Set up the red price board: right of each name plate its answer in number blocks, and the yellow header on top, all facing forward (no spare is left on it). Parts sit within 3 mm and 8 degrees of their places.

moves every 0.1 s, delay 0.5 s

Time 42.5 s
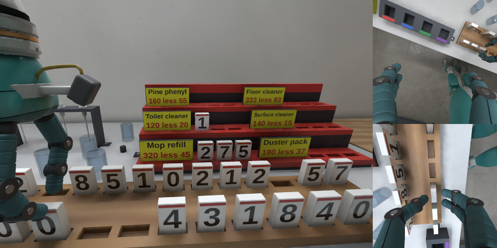C517 R458532289500600496506496400024t500479645i512520646m488521647e528455304 L402479257500600500594500535126t500575645i512426647m488426647e377433187 E479518

Rt500505500i500495500m500494500
R500500500t500501500i500499500m500499500
R500498500t500505498i500497499m500496498
R500488501t500510495i500493497m500492496
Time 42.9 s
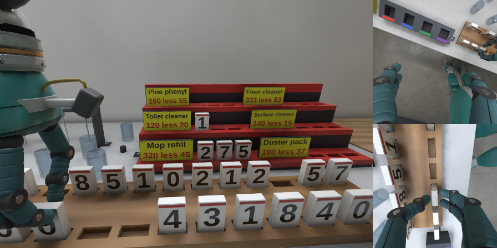C517 R458536289500600497506496400014t500484645i512515646m488516647e528457304 L402479257500600500594500535126t500575645i512426647m488426647e377433187 E479518

R501475502t500513494i500490496m500490496
R509462510m500490496
R520457520t500512495i500490496
R532466532
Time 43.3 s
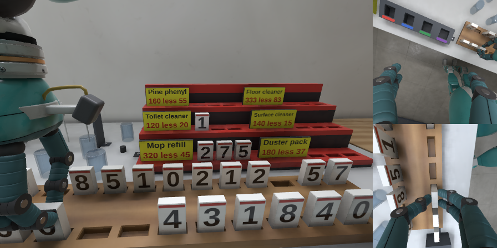C517 R458536289500600496506496400009t500486646i512513647m488512647e528458304 L402479257500600500594500535126t500575645i512426647m488426647e377433187 E479518

R541481542
R545490546e546494508
R546491546
R546491546
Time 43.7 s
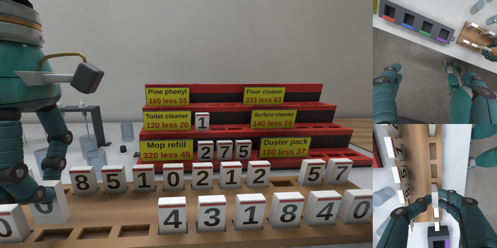C517 R461524292500600497506497400007t500488645i512512647m488512647e535450305 L402479257500600500594500535126t500575645i512426647m488426647e377433187 E479518

R546491547
R546491547
R546491546
R546491545
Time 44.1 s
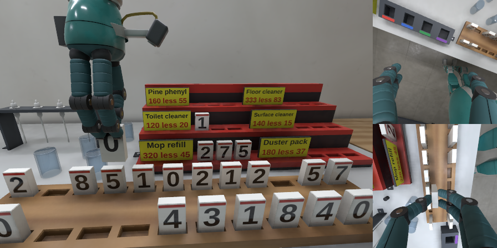C517 R478516310500600496506496400007t500488645i512512646m488512647e554446308 L402479257500600500594500535126t500575645i512426647m488426647e377433187 E479518

R545492544
R539501539500501500500
R531511531
R517517518
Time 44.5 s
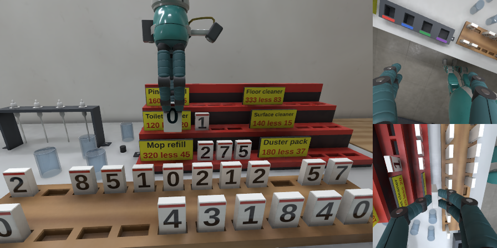C517 R499511330500600496506496400007t500488645i512512646m488512647e570447308 L402479257500600500594500535126t500575645i512426647m488426647e377433187 E479518

R506519507
R501513501e500502500
R500505500
hold
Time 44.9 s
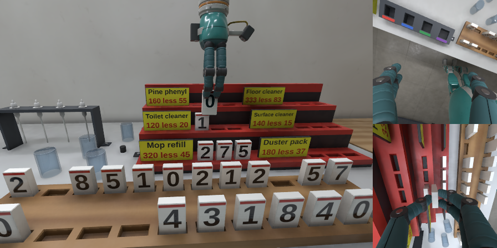C517 R517510347500600496505496400007t500488645i512512646m488512647e578450307 L402479257500600500594500535126t500575645i512426647m488426647e377433187 E479518

hold
hold
hold
hold
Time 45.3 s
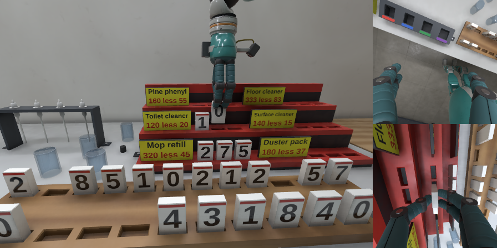C517 R520517351500600496505496400007t500488645i512512646m488512647e579452307 L402479257500600500594500535126t500575645i512426647m488426647e377433187 E479518

hold
hold
R501503499501499499500
R502507498501498499500
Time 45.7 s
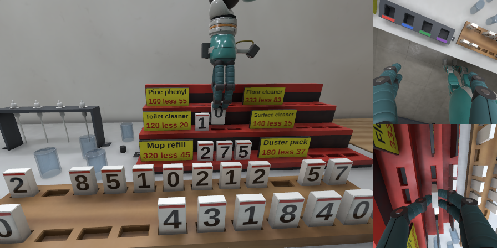C517 R520517351500600496505496400007t500488645i512512646m488512647e578452307 L402480257500600500594500535126t500575645i512426647m488426647e377433187 E479518

R502508498
R500508499
R500508500
R500508500
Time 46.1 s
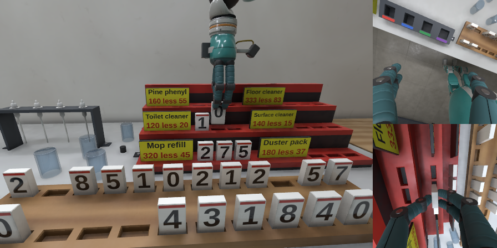C517 R520517351500600496505496400007t500488645i512512646m488512647e579452307 L402480257500600500594500535126t500575645i512426647m488426647e377433187 E479518

R500508500
R500507500
R500504500
hold
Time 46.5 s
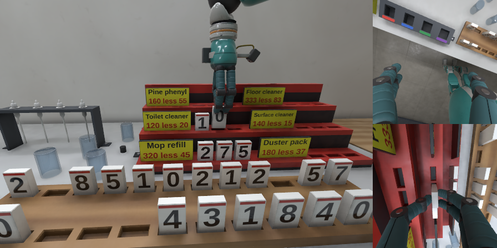C517 R520520350501600497507497400007t500488645i512512646m488512647e579453307 L402479257500600500594500535126t500575645i512426647m488426647e377433187 E479518

hold
R500500500t500509496i500492497m500492497
R500501500t500503499i500497499m500497499
Rt500499500i500501500m500501500
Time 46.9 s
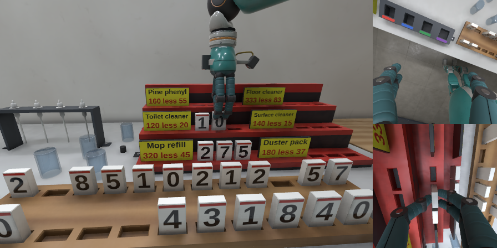C517 R521524350501600497507497400007t500488645i512512646m488512647e579454308 L402479257500600500594500535126t500575645i512426647m488426647e377433187 E479518

R500500499t500498500i500502500m500502500
R500496498t500497500i500504500m500503500
R500491498t500496500i500504500m500504500
R498479496t500494500i500506500m500507500
R493472491
R482479475
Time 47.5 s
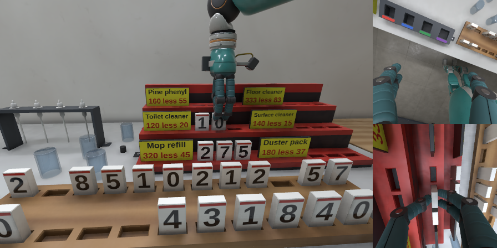C517 R521524350501600497507497400010t500486646i512513647m488513647e579455308 L402479257500600500594500535126t500575645i512426647m488426647e377433187 E479518

R471491458
R465501449i500501500
R465507448e484494502
R466512449499501500500e479496503
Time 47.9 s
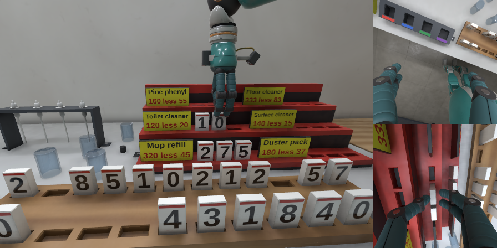C517 R520517348501600497506497400020t500481646i512518647m488518647e580451307 L402479257500600500594500535126t500575645i512426647m488426647e377433187 E479518

R468516452
R476525464
R485532478
R493530489
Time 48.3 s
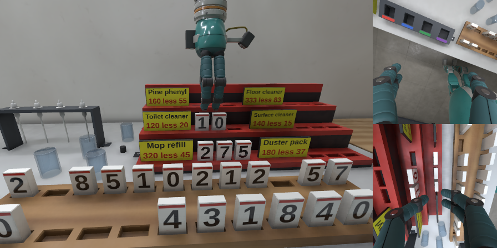C517 R507515330501600497507497400024t500479646i512520647m488521647e575448307 L402480257500600500594500535126t500575645i512426647m488426647e377433187 E479518

R498523496
R500513500
hold
R500500500
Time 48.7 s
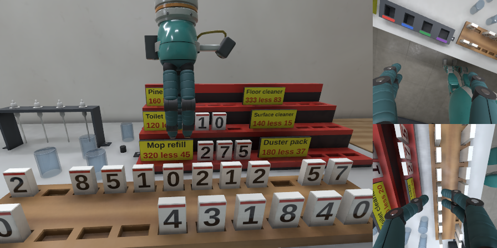C517 R495523313501600497506497400024t500479646i512520647m488521647e566451309 L402479257500600500594500535126t500575645i512426647m488426647e377433187 E479518

hold
hold
hold
R500506500t500505500i500495500m500494500
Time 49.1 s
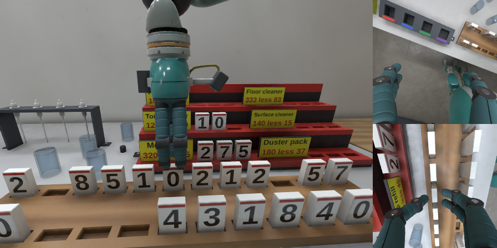C517 R494532311501600497506497400024t500479646i512520647m488521647e565454310 L402479257500600500594500535126t500575645i512426647m488426647e377433187 E479518

R500512500500501501500
R500512500t500505500i500495500m500494500
R500508500t500505500i500495500m500494500
R500504500t500505500i500495500m500494500
R500502500t500505500i500495500m500494500
Rt500500499i500498500m500499500
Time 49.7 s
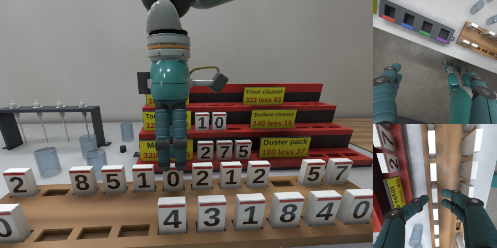C517 R494533311501600497505496400020t500481646i512518647m488518647e565455310 L402479257500600500594500535126t500575645i512426647m488426647e377433187 E479518

R500498500t500505498i500496499m500495498
R500488500t500510496i500493497m500492496
R501476502t500514494i500490496m500489495
R508464510
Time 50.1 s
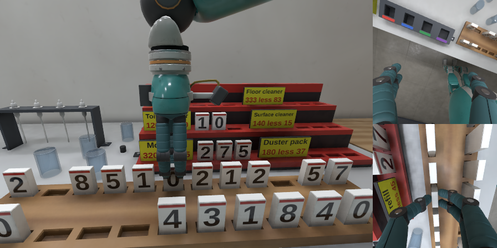C517 R494536311500600497505497400009t500486646i512513647m488512647e565456310 L402479257500600500594500535126t500575645i512426647m488426647e377433187 E479518

R518458520t500513494i500490496
R529463532e526482492
R537475540
R541482545
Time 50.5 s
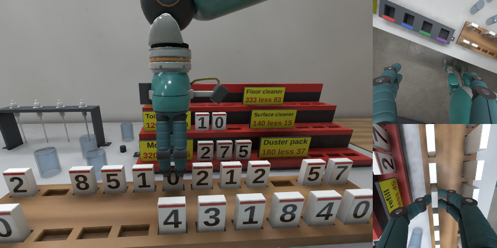C517 R494533311500600497505497400007t500487645i512512647m488511647e566454310 L402479257500600500594500535126t500575645i512426647m488426647e377433187 E479518

R542485546
R541486545
R540488543
R534498537
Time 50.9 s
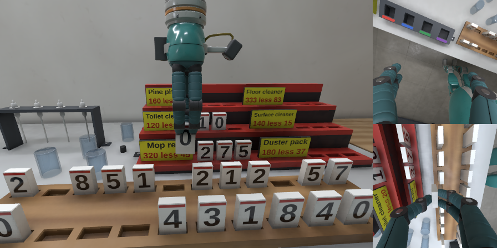C517 R504517321500600497505497400007t500487645i512512647m488511647e577447307 L402479257500600500594500535126t500575645i512426647m488426647e377433187 E479518

R527510529
R515517516500500499500
R505518505
R500512500
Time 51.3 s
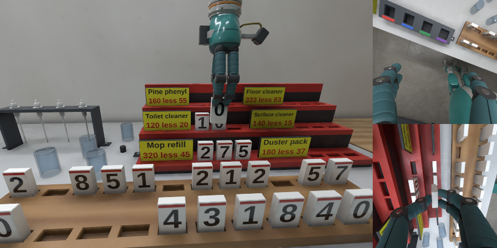C517 R522510341500600496505496400007t500488645i512512647m488511647e586448304 L402479257500600500594500535126t500575645i512426647m488426647e377433187 E479518

R499505500
hold
hold
hold
